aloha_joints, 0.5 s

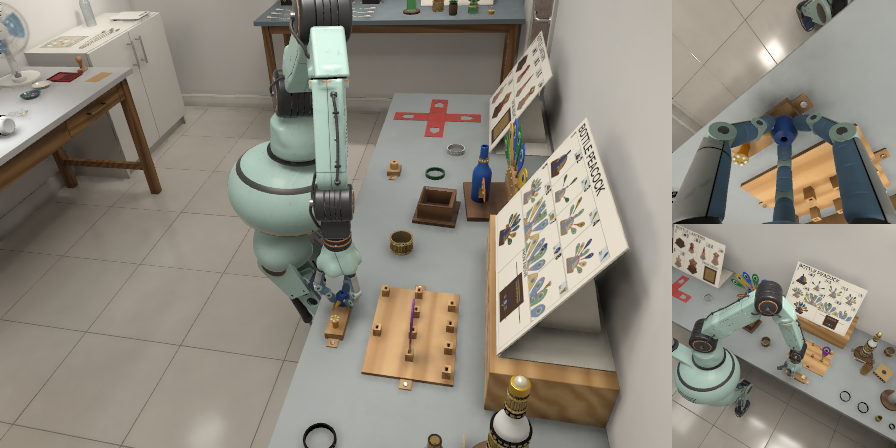R joints 64 39 119 18 21 -103, 158 -388 823, -1 0 -100, 92 39 0, 25, tips 0 -20 146, 17 10 146, -18 11 146. Torso joints 286. Base. Camera 400 -1211 1650, -23 77 -59, 97 23 -8
[1.120, 0.674, 2.071, 0.311, 0.361, -1.805, 0.18, 0.000, -0.020, 0.146, 0.017, 0.010, 0.146, -0.018, 0.011, 0.146, 0.286, 0.000, 0.000, 0.000]

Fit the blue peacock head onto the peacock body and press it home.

[1.124, 0.580, 2.089, 0.261, 0.434, -1.750, 0.07, 0.000, 0.003, 0.133, -0.013, -0.007, 0.125, 0.012, -0.008, 0.123, 0.286, 0.000, 0.000, 0.000]
